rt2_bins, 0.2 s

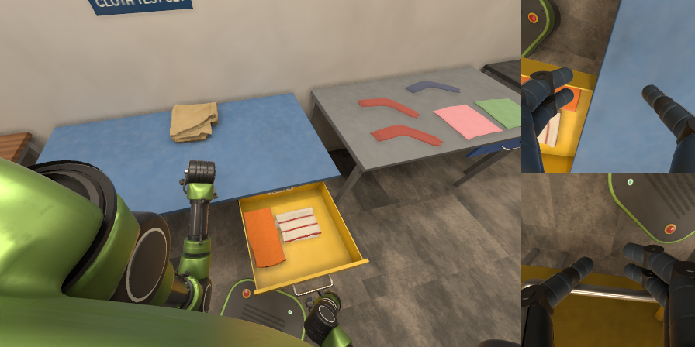R 214 -174 698, 14 10 -99, -74 68 -4, 29, tips 0 -24 146, 12 23 147, -12 23 147. L 419 369 932, 5 5 -100, 70 71 7, 69, tips 0 44 146, 12 -42 147, -12 -43 147. Base. Head 20 55. Camera 99 24 1633, 54 20 -82, 34 -94 0

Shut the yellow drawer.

0 131 130 123 128 128 128 196 128 128 128 128 128 128 128 128 128 128 128 128 128 128 128 115 128 128 128 128 128 128 128 128 128 128 128 128 128 128
